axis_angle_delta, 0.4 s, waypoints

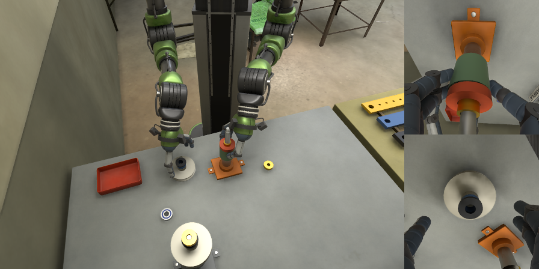R 524 -77 80, 3 13 -99, -97 25 0, 114, tips 0 -66 146, 12 65 147, -12 65 147. L 496 82 125, 12 -36 -93, 95 33 -1, 40, tips 0 28 144, 12 -30 146, -12 -28 146. Base. Camera 951 104 776, -61 -14 -78, -15 99 -6

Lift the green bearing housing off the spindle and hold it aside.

right position: -2.6 4.2 3.2; rotation: 0.79 -0.13 0.60 18.1; thumb: 0.0 0.0 0.0; index: 0.0 0.0 0.0; middle: 0.0 0.0 0.0
left position: -0.1 0.0 2.6; rotation: -0.27 -0.96 0.09 0.5; gripper: 2.5; thumb: 0.0 -3.4 -1.5; index: 0.0 3.0 -1.0; middle: 0.0 2.9 -1.0
base: 0.0 0.0 0.0
